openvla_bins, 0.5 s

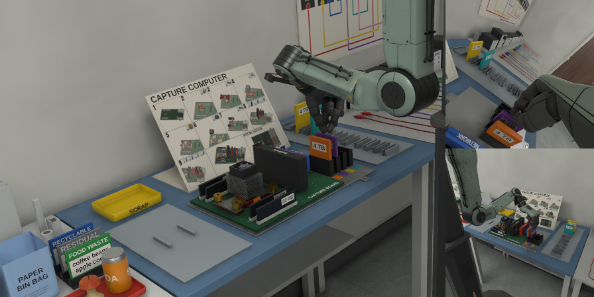R 288 -62 1622, 17 90 41, 74 -39 54, 0, tips 19 50 148, 31 60 149, 7 60 149, -14 51 68. Base. Camera 1493, -11 -93 -36

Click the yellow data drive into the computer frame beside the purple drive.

126 110 172 126 79 108 38 126 108 132 129 144 130 128 143 131 129 126 138 128 128 128
